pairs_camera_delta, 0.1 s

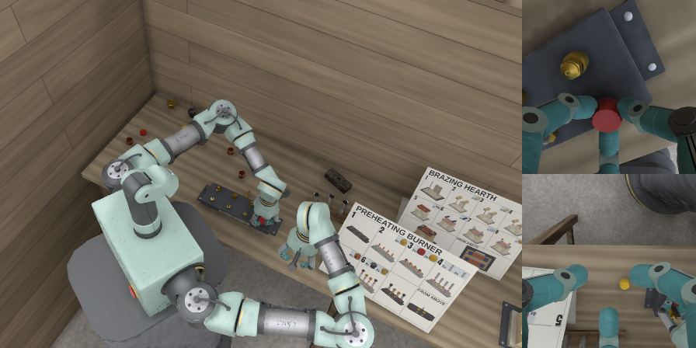R 108 247 1220, -10 58 81, -58 -70 42, 41, tips 0 -29 147, 25 14 147, -25 14 147. L 6 171 1512, -13 55 82, 90 41 -14, 20, tips 0 16 146, 17 -10 146, -15 -9 146. Base. Camera 2232, 10 -58 -81

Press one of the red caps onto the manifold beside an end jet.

R: position x=+0 y=+0 z=+0 grip=+1 index index_x=+0 index_y=+0 index_z=+1 middle middle_x=+0 middle_y=+0 middle_z=+1 | L: position x=+0 y=-1 z=-1 rotation rx=+0.0 ry=+0.1 rz=+0.0 grip=-13 thumb thumb_x=+0 thumb_y=-1 thumb_z=+0 index index_x=-2 index_y=+2 index_z=-1 middle middle_x=+2 middle_y=+1 middle_z=-1 | base forward=+0 left=+0 turn_left=+0.0
